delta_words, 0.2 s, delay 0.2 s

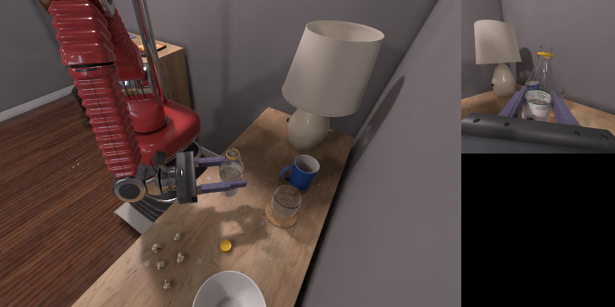R 35 433 360, 98 4 18, 16 20 -97, 61. Camera 577, 2 71 70, 100 -2 0

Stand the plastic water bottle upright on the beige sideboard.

R left 29 down 21 near 18 tipnear 11 cw 3 tipright 2 close 8
